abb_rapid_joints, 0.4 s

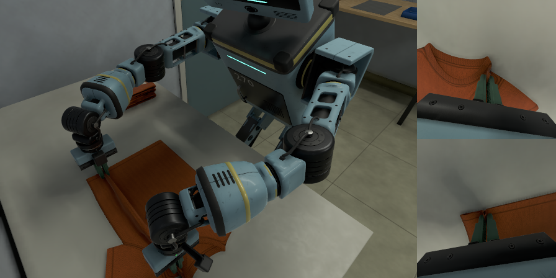R joints 120 -1 -99 27 -83 84 -62, 690 -97 815, 0 0 -100, -100 0 0, 5. L joints 122 26 -101 49 97 -81 -67, 683 281 815, 1 0 -100, 100 0 1, 5. Torso joints 335. Base. Camera 787 518 1443, -48 -56 -67, -76 66 0
T_ROB_R: MoveAbsJ [119.8,-1.2,-98.8,27.1,-82.9,84.2,-62.2], vmax, fine, tool0;
T_ROB_R: g_MoveTo 4.9;
T_ROB_L: MoveAbsJ [121.9,25.6,-100.7,48.5,97.0,-81.4,-67.5], vmax, fine, tool0;
T_ROB_L: g_MoveTo 4.7;
Set_torso [335.1];
Set_base [0.0,0.0,0.0];

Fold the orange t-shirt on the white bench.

T_ROB_R: MoveAbsJ [119.1,-1.9,-98.9,25.5,-83.0,84.0,-63.1], vmax, fine, tool0;
T_ROB_R: g_MoveTo 6.3;
T_ROB_L: MoveAbsJ [122.1,25.2,-102.6,47.7,98.4,-80.5,-68.0], vmax, fine, tool0;
T_ROB_L: g_MoveTo 5.7;
Set_torso [337.3];
Set_base [-0.2,0.0,0.0];
